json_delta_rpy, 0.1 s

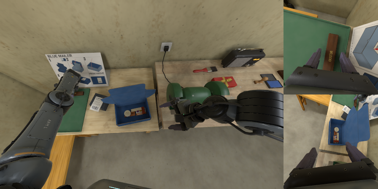R 340 -91 369, 1 52 -85, 80 51 32, 94. L 497 668 40, -11 44 -89, 97 24 0, 61. Base. Camera 220 10 831, 41 7 -91, 16 -99 0

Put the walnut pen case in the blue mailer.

{"left": {"position": {"x": -0.2, "y": -0.1, "z": -4.2}, "rotation": {"roll": 0.0, "pitch": -0.2, "yaw": 0.0}}}
